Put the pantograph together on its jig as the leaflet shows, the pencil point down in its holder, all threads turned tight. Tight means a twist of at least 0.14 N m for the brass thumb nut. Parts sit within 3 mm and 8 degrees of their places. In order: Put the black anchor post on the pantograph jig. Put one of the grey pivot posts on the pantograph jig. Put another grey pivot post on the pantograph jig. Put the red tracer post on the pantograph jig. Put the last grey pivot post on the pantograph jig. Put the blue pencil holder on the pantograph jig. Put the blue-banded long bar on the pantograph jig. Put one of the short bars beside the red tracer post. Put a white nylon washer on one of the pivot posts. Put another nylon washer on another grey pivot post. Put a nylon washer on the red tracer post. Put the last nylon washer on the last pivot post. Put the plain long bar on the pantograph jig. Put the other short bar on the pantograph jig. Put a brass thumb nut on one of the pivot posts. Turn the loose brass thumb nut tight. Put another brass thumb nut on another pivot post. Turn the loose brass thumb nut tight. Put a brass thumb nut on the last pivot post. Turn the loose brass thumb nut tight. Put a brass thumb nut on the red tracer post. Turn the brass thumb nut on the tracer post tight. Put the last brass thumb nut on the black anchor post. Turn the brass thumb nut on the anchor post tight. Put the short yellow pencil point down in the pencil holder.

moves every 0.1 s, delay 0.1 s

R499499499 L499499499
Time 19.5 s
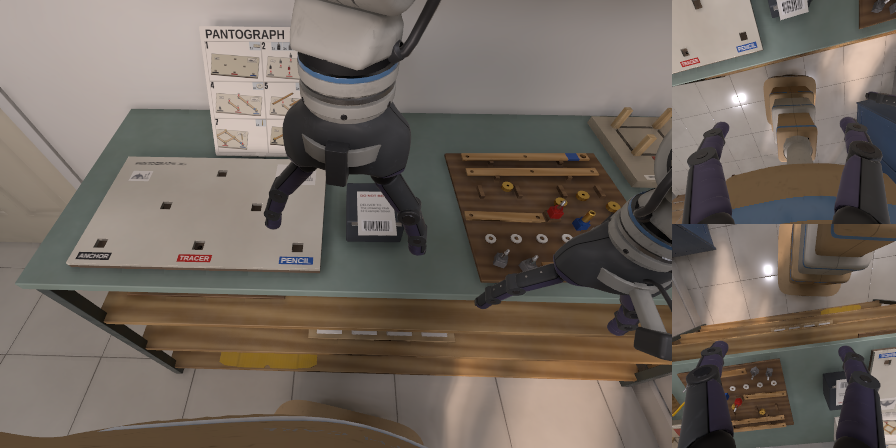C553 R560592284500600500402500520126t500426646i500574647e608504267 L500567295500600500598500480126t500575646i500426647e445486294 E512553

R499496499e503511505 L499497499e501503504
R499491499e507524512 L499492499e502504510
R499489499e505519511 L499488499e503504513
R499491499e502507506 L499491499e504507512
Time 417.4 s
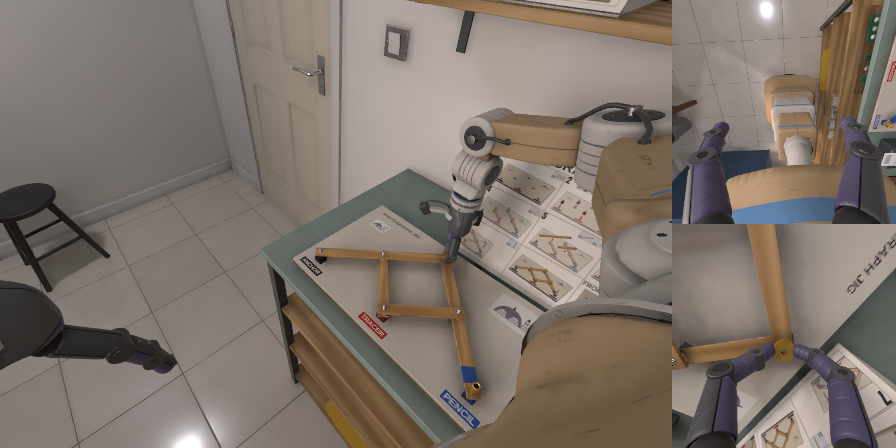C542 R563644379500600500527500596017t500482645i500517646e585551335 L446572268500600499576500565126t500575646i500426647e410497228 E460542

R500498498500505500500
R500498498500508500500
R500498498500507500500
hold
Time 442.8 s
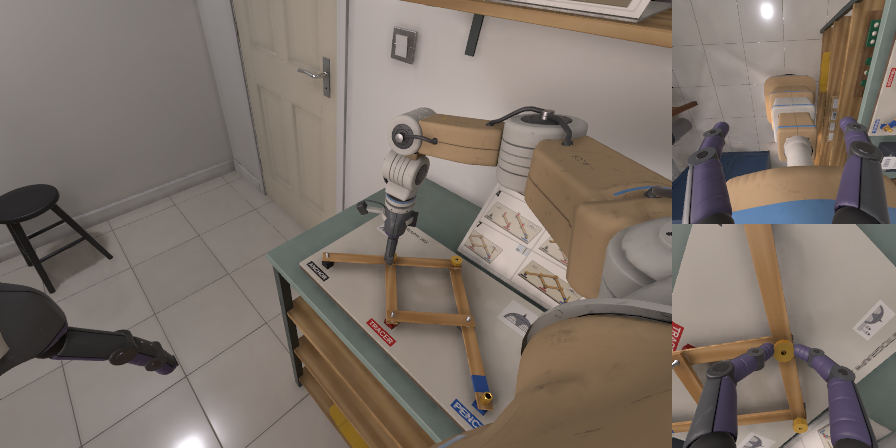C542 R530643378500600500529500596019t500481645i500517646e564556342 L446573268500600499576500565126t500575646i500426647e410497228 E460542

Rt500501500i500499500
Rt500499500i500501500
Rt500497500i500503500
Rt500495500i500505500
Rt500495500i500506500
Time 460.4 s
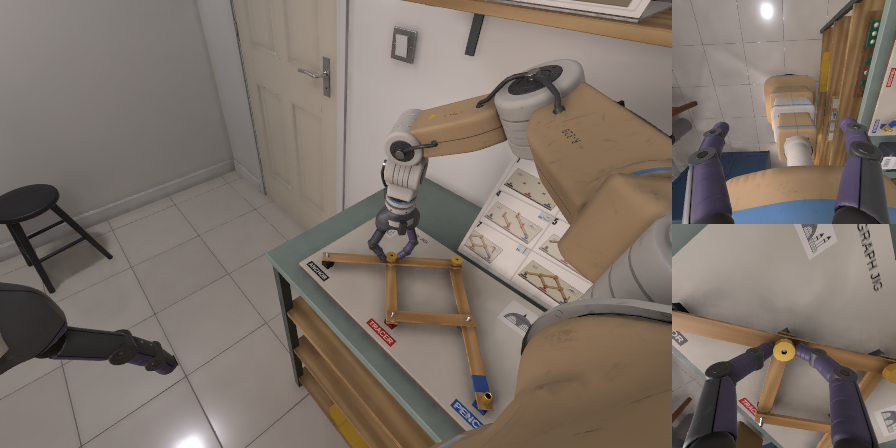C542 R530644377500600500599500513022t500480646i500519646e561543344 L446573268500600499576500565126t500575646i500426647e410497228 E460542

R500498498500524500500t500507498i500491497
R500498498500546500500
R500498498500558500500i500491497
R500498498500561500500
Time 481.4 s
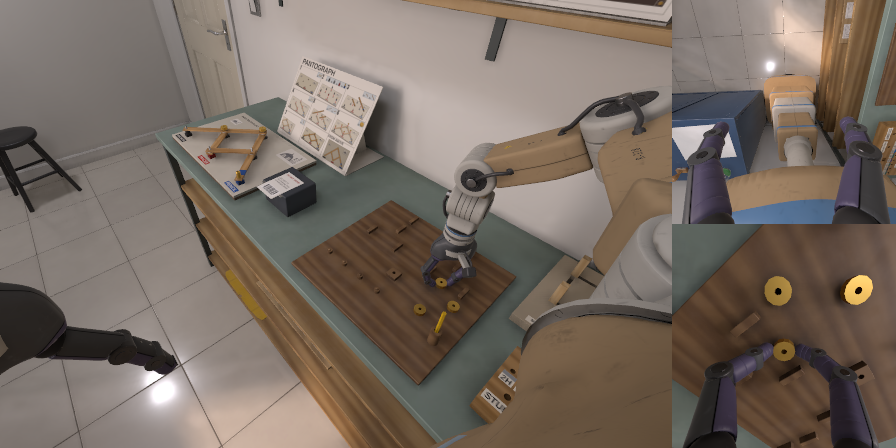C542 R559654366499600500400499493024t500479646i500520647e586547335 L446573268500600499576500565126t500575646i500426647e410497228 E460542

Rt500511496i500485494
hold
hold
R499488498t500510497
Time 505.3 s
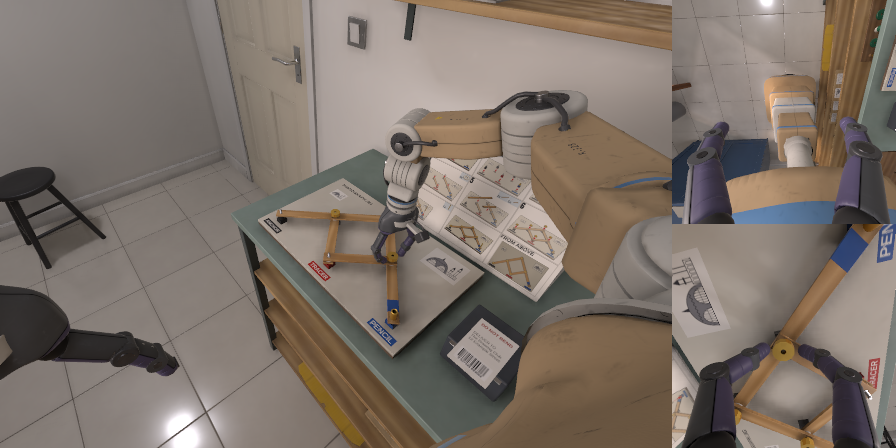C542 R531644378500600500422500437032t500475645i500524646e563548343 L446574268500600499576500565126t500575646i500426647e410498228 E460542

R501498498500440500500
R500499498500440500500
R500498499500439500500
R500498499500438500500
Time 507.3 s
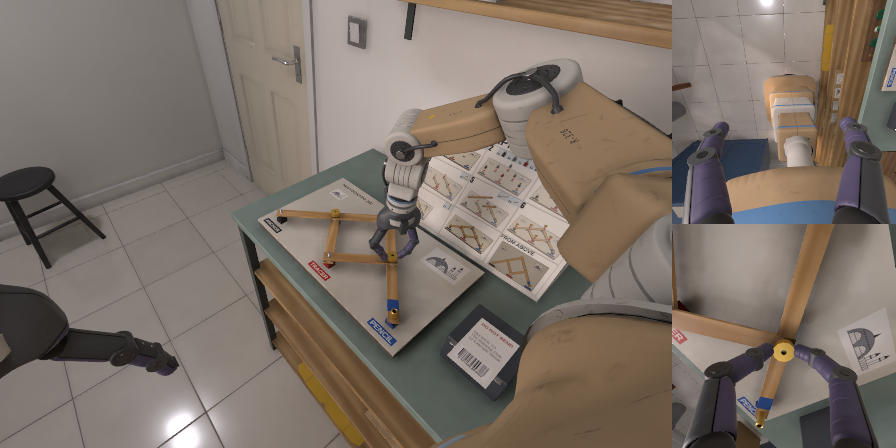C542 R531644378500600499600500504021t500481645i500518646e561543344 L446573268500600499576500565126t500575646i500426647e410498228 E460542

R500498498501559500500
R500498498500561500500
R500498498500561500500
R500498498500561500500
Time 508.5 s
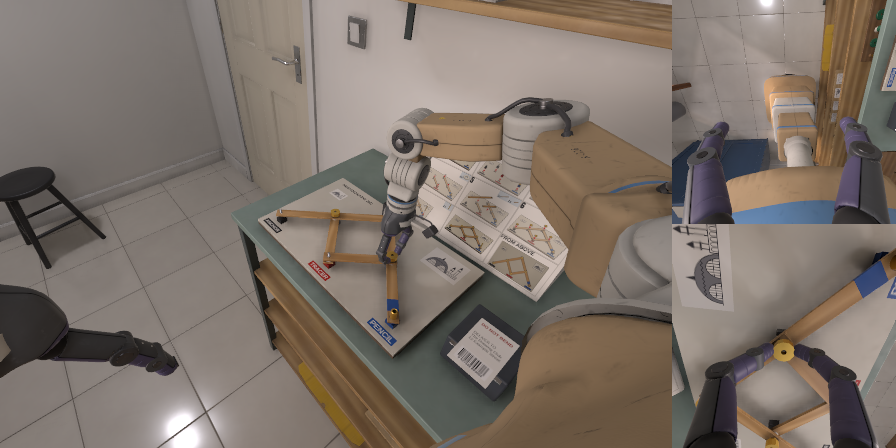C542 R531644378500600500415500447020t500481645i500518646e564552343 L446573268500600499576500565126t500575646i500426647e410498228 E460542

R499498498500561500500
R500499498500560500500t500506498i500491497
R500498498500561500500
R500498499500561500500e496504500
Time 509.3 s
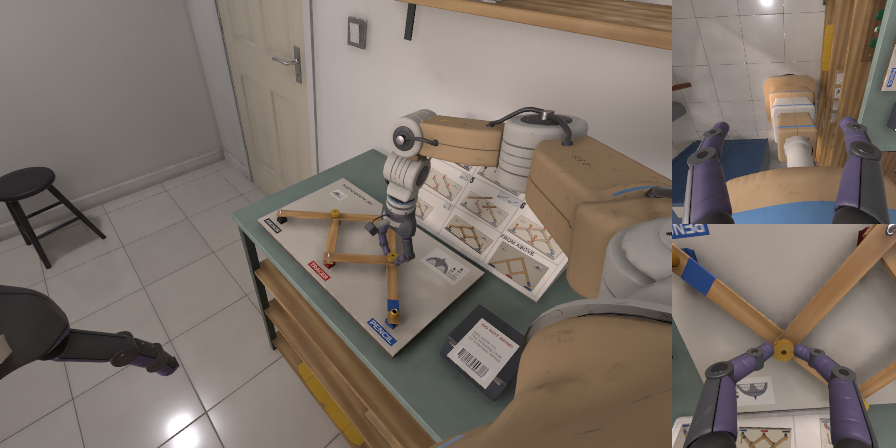C542 R531644378500600500465500594020t500481645i500518646e565556342 L446574268500600499576500565126t500575646i500426647e410498228 E460542

R500498499500561500500
R500499498500556500500
R500498498500536500500
R500498498501515500500
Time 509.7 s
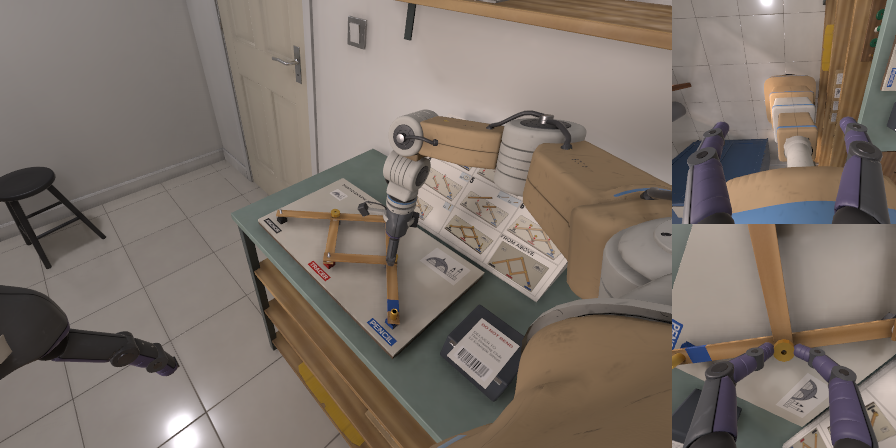C542 R531644378500600499538500593020t500481645i500518646e564557342 L446574268500600499576500565126t500575646i500426647e410498228 E460542

hold
R500498498500500500500
hold
hold
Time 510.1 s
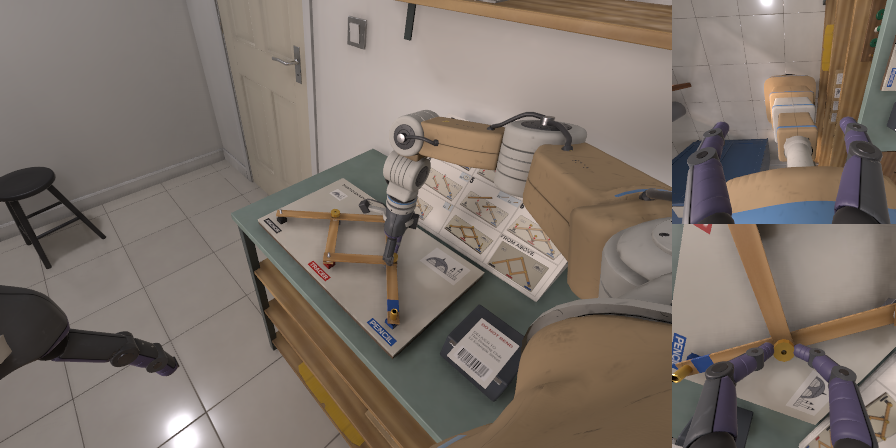C542 R531644378500600500540500592020t500481645i500518646e564558342 L446574268500600499576500565126t500575646i500426647e410498228 E460542

Rt500505499i500494498
Rt500502500i500498500
Rt500499500i500501500
Rt500497500i500503500
Rt500496500i500504500
hold
Rt500498500i500503500
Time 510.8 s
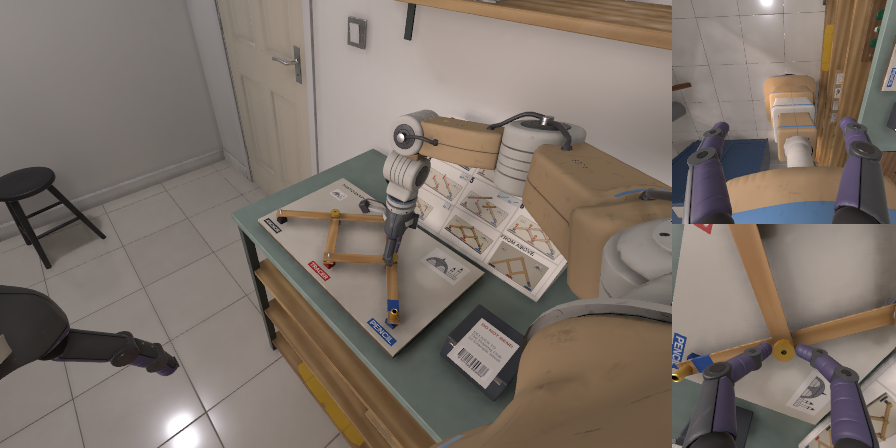C542 R531644378500600500540500592029t500477646i500523647e564558342 L446574268500600499576500565126t500575646i500426647e410498228 E460542

hold
R501498498500496500500t500499500
R501498498500476500500i500501500
R500498498500454500500t500499500e498493501
R499498498501442500500
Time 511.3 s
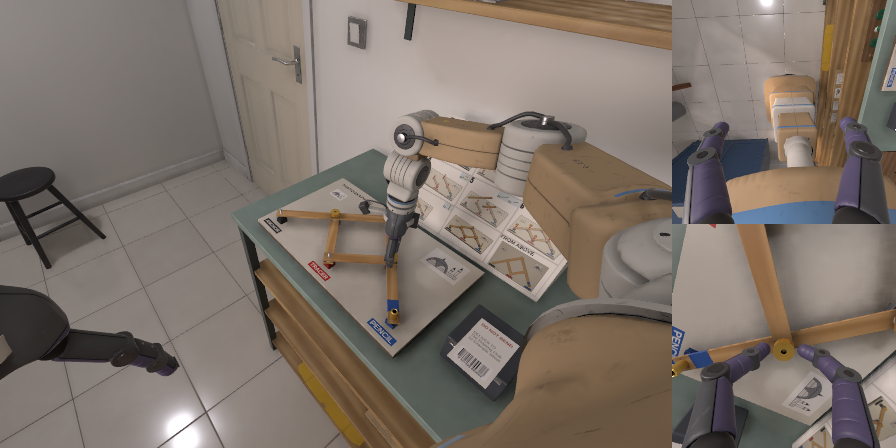C542 R531644378500600500518500598031t500476646i500524646e564556342 L446574268500600499576500565126t500575646i500426647e410498228 E460542

R500498498500440500500
R500498498500440500500
R500498498500439500500
R500498498500439500500
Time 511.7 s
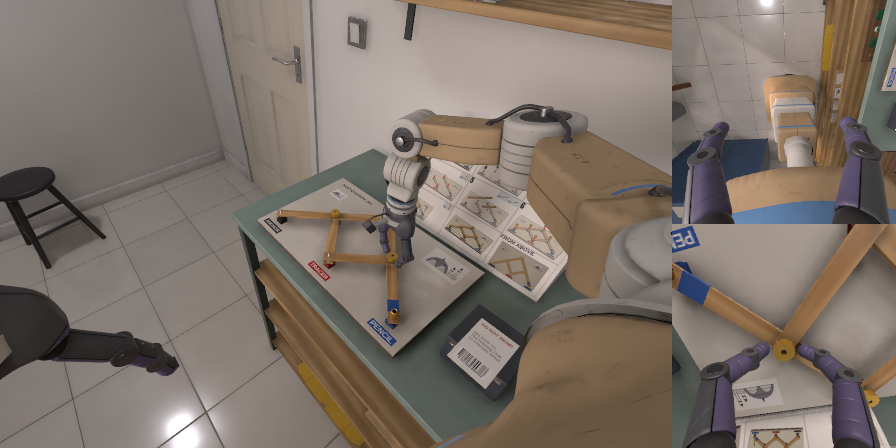C542 R531644378500600500437500577032t500475646i500524647e565554342 L446574268500600499576500565126t500575646i500426647e410498228 E460542

R500498498500440500500
R500498498500439500500e496492502
R500498498500440500500
R500498498500439500500
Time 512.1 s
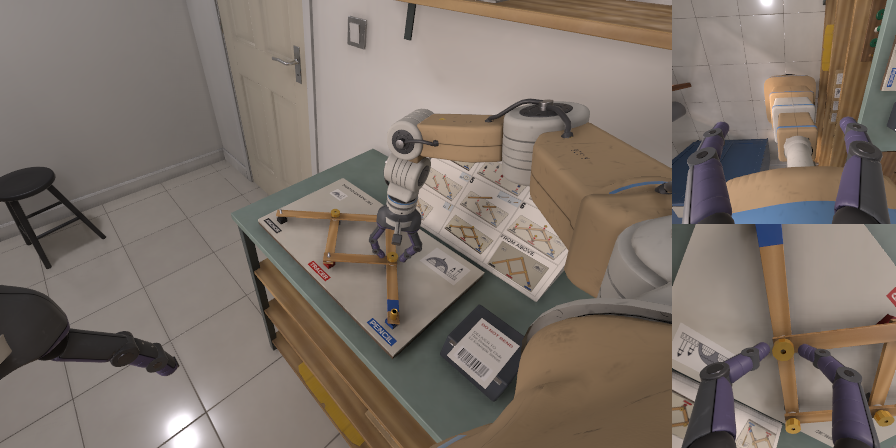C542 R531644378500600500400500502032t500475646i500524647e564551343 L446573268500600499576500565126t500575646i500426647e410498228 E460542

R500498498500439500500
R499498499500440500500
R500498498501440500500
R500498498501440500500e495490502
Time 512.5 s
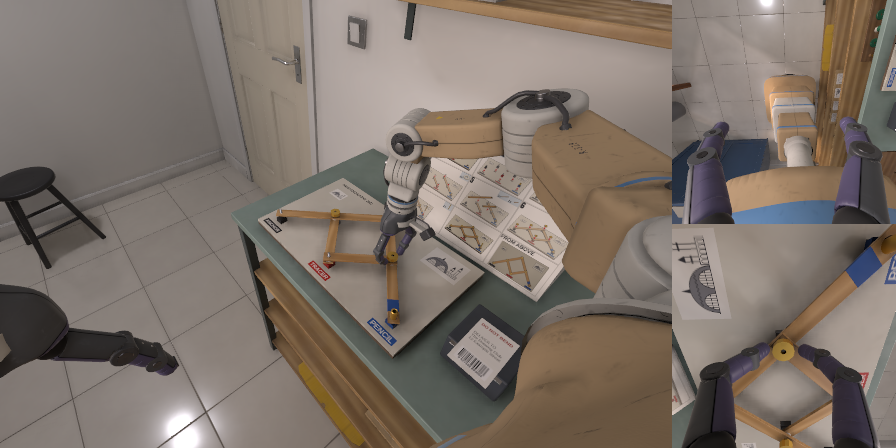C542 R531644378500600500435500424032t500475646i500524647e564549343 L446573268500600499576500565126t500575646i500426647e410497228 E460542

R500498498500441500500
R499497499500440500500
R501498498500440500500
R501498498501440500500
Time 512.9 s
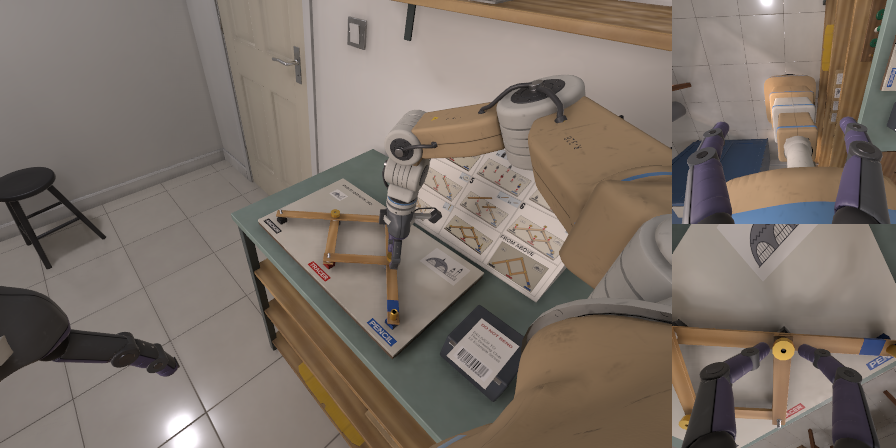C542 R531645378500600500517500401032t500475646i500524647e562545344 L446574268500600499576500565126t500575646i500426647e410498228 E460542

R500498498501440500500
R500498498500439500500
R500498499500439500500e495499501
R500498499500440500500
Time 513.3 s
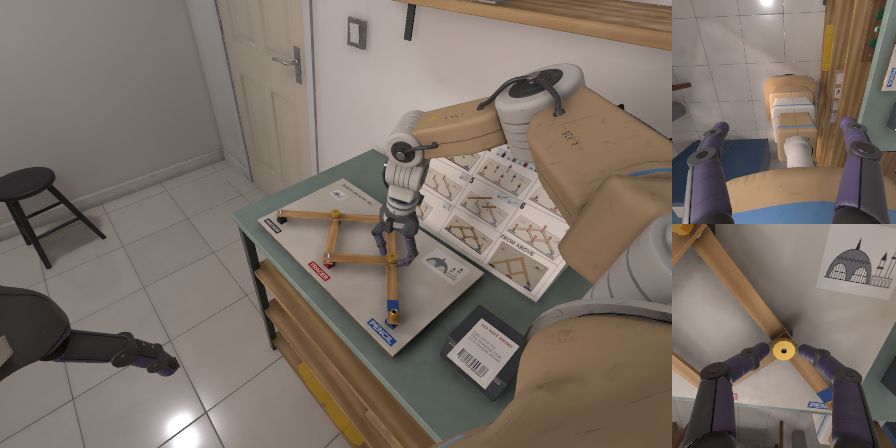C542 R531645378500600500586500449032t500475646i500524647e561543344 L446574268500600499576500565126t500575646i500426647e410498228 E460542

R500498498501444500500t500505500i500495500e499501500
R500498498501464500500
R501499498500487500500i500495500
Rt500501500i500499500
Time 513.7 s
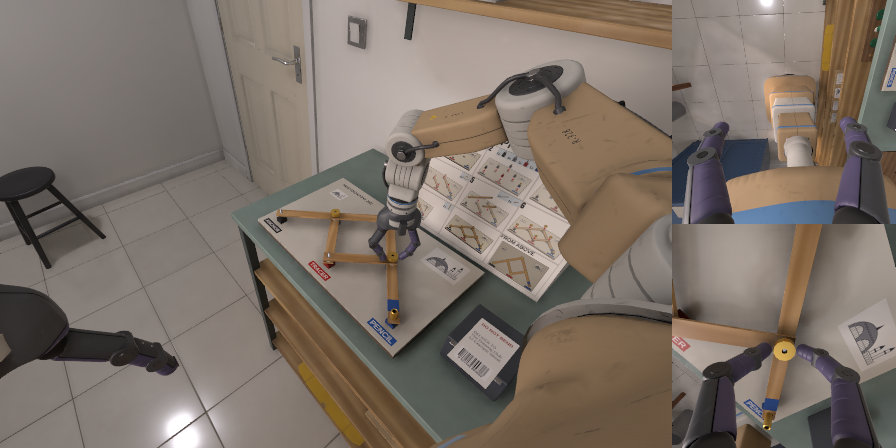C542 R531644378500600500599500511024t500479646i500521647e562543344 L446573268500600499576500565126t500575646i500426647e410498228 E460542

Rt500503499i500495498
Rt500506498i500490497
R500498498500504500500t500505498i500492497
R500498498500524500500t500505499
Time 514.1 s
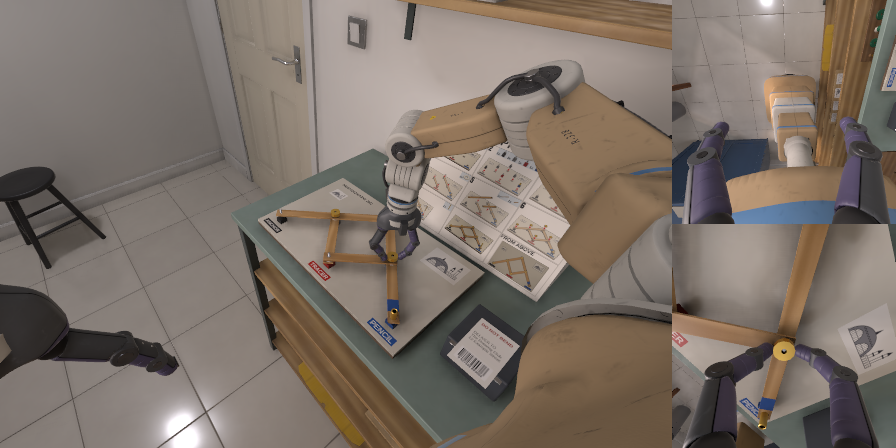C542 R531644378500600500599500511021t500480646i500519646e562543344 L446573268500600499576500565126t500575646i500426647e410498228 E460542

R500498498500547500500i500493498
R500498498500557500500t500506498i500493498
R500498498500560500500i500492498
R500498498500562500500
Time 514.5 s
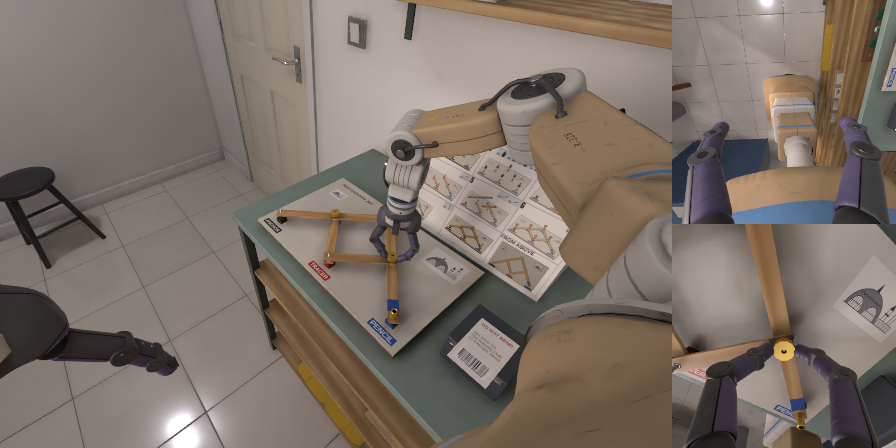C542 R531644378500600500586500448020t500482645i500518646e563546344 L446573268500600499576500565126t500575646i500426647e410498228 E460542

R500498498500561499500
R500498498500560499500
R500498498500559500500
R500498498500561500500
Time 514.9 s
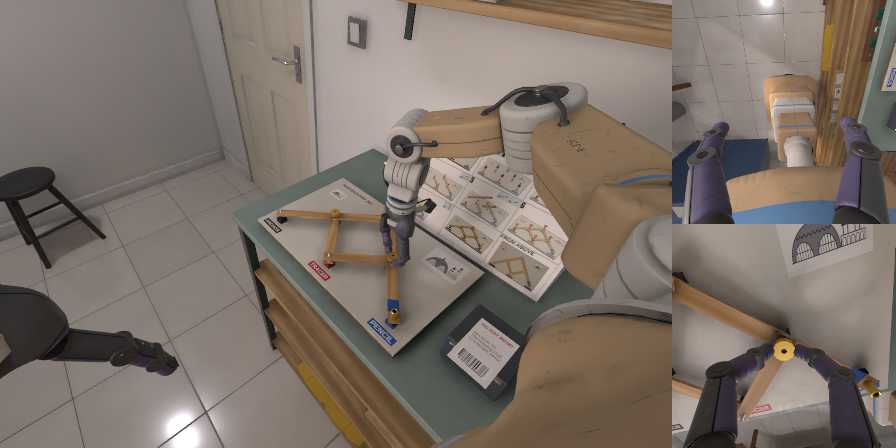C542 R531644378500600500516500401020t500481645i500518646e564549343 L446573268500600499576500565126t500575646i500426647e410498228 E460542

R500498498500562500500
R500498498500561500500
R500498498500560500500
R500498498500561500500e497504500
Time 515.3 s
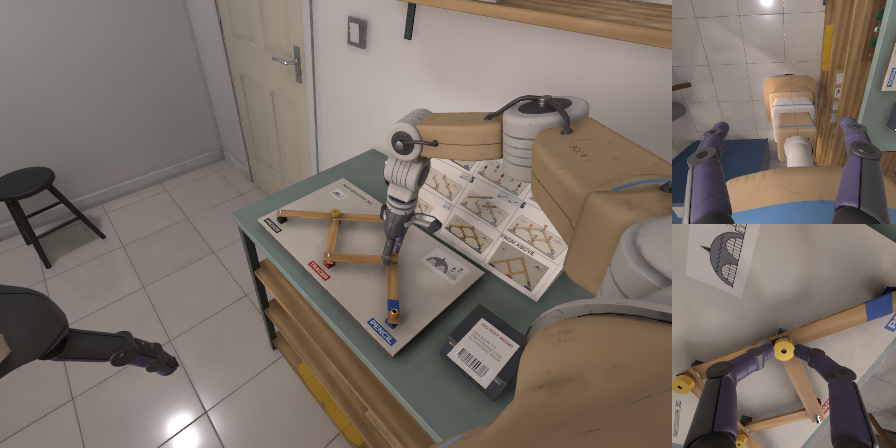C542 R531644378500600500434500425020t500481645i500518646e565552342 L446573268500600499576500565126t500575646i500426647e410498228 E460542

R500498498500561500500
R499498498500560500500
R500499498500561500500
R500498498500560500500
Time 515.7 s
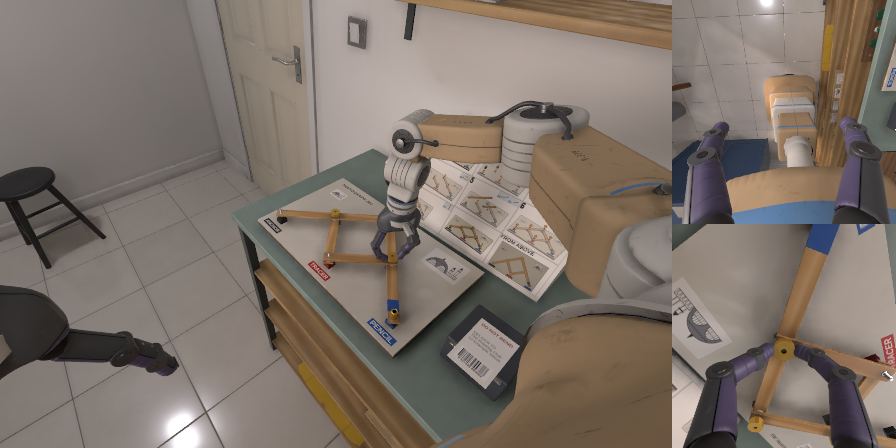C542 R531644378500600500400500503019t500481645i500518646e565555342 L446574268500600499576500565126t500575646i500426647e410498228 E460542

R500498498500561500500
R500498498500560500500e496501501
R500498499500561500500
R500498499501560500500e497499501
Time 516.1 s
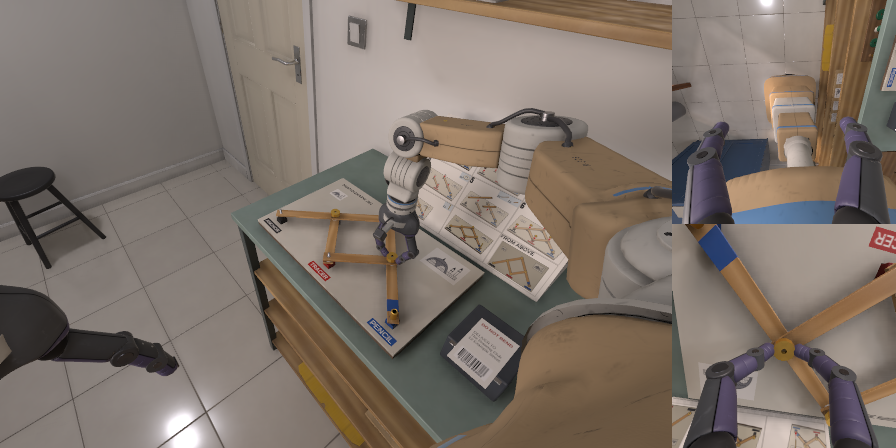C542 R531645378500600500439500579019t500481645i500518646e565556342 L446574268500600499576500565126t500575646i500426647e410498228 E460542

R500499498500559500500
R500498498500561500500
R500498498500557500500
R500498498500537500500
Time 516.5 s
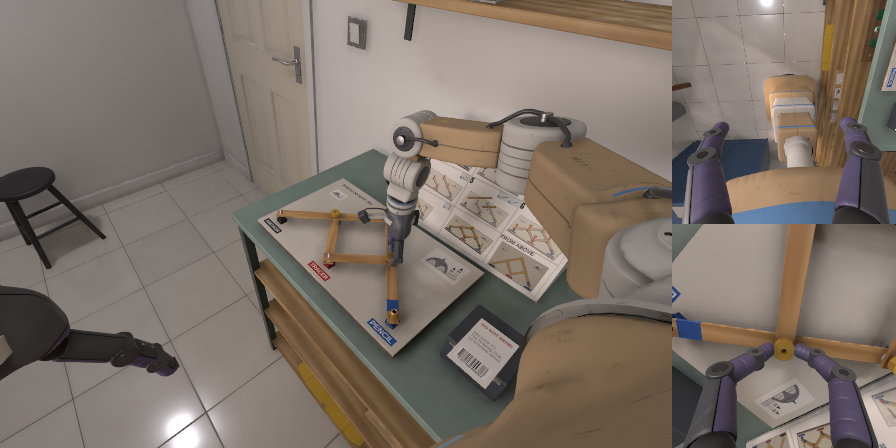C542 R531645378500600500520500598019t500481645i500518646e564557342 L446574268500600499576500565126t500575646i500426647e410498228 E460542

R500498498500514500500
Rt500504499i500493498
Rt500502500i500496499
Ri500498500
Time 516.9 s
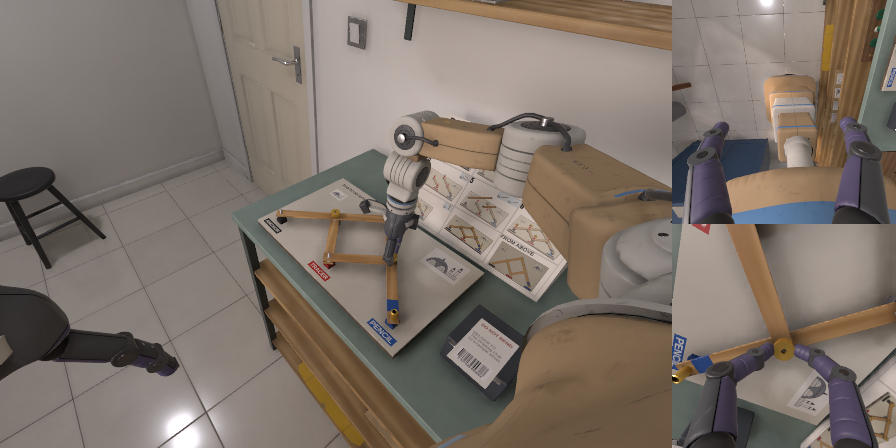C542 R531645378500600500541500591020t500481645i500518646e564558341 L446574268500600499576500565126t500575646i500426647e410498228 E460542

Rt500501500i500499500
Rt500499500i500501500
Rt500497499i500503499
Rt500496499i500504499
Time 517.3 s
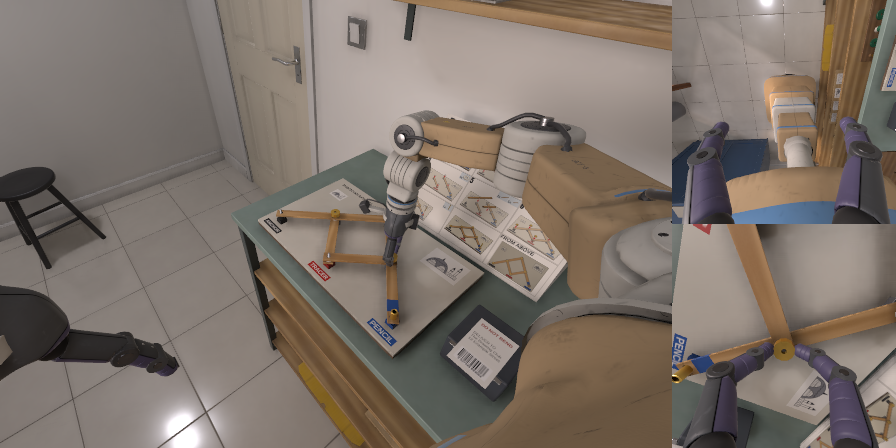C542 R531645378500600500541500591022t500480646i500519647e564558342 L446574268500600499576500565126t500575646i500426647e410498228 E460542

Ri500503500
Ri500503501
Rt500499501
R500498498501496500500t500499501
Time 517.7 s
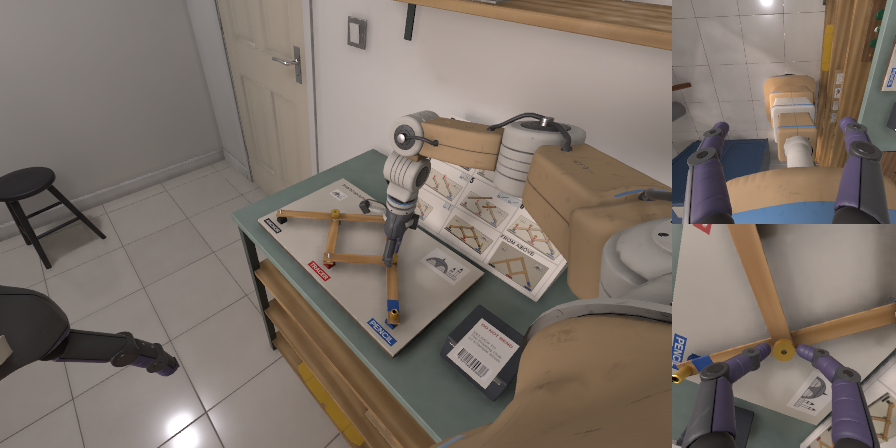C542 R531645378500600499541501591030t500476645i500523647e564558342 L446574268500600499576500565126t500575646i500426647e410498228 E460542

R500498498501476500500t500499501i500501500
R500499498500455500500e497493502
R499498498500443500500
R500498498500441500500
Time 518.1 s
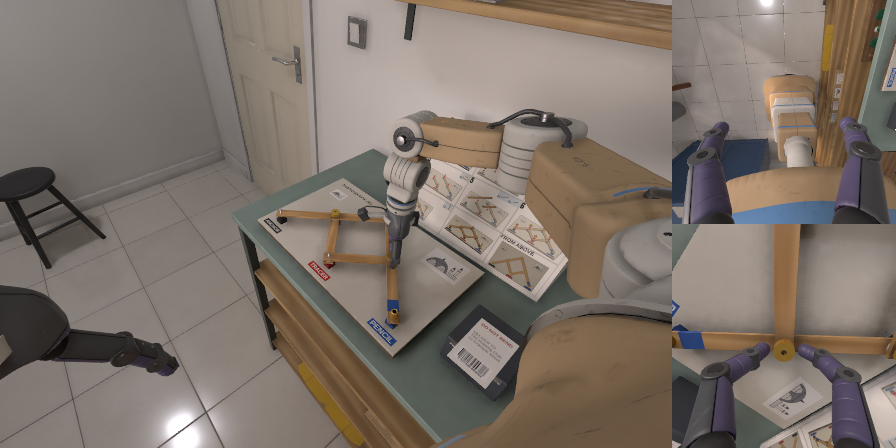C542 R531645378500600500488500599032t500475646i500524647e565555342 L446573268500600499576500565126t500575646i500426647e410498228 E460542

R500498498500441500500
R500498498500440500500
R500498498500441500500
R500498498500441500500
